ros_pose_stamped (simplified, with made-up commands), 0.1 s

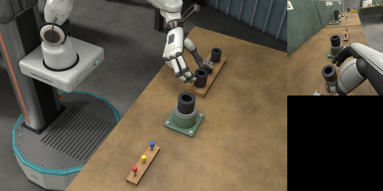R 698 96 85, 69 -2 -72, -3 -100 0, 70, tips 21 21 177, 34 112 178, 9 112 178, -14 57 94, -30 56 85. Base. Camera 1048 -981 1043, -34 62 -70, 88 48 0
pose: {position: {x: 0.6977, y: 0.0961, z: 0.0855}, orientation: {x: 0.928, y: -0.014, z: 0.372, w: 0.006}}
gripper: {position: 0.0698}
thumb: {thumb_x: 0.0212, thumb_y: 0.0208, thumb_z: 0.1766}
index: {index_x: 0.0336, index_y: 0.1119, index_z: 0.1779}
middle: {middle_x: 0.0087, middle_y: 0.1120, middle_z: 0.1779}
ring: {ring_x: -0.0140, ring_y: 0.0570, ring_z: 0.0938}
little: {little_x: -0.0300, little_y: 0.0557, little_z: 0.0847}
base: {forward: 0.0000, left: 0.0000, turn_left: 0.000}

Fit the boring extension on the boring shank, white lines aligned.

pose: {position: {x: 0.7114, y: 0.0949, z: 0.0804}, orientation: {x: 0.927, y: -0.013, z: 0.374, w: 0.006}}
gripper: {position: 0.0659}
thumb: {thumb_x: 0.0213, thumb_y: 0.0238, thumb_z: 0.1766}
index: {index_x: 0.0336, index_y: 0.1089, index_z: 0.1778}
middle: {middle_x: 0.0087, middle_y: 0.1090, middle_z: 0.1779}
ring: {ring_x: -0.0139, ring_y: 0.0570, ring_z: 0.0943}
little: {little_x: -0.0295, little_y: 0.0558, little_z: 0.0847}
base: {forward: 0.0000, left: -0.0001, turn_left: 0.000}
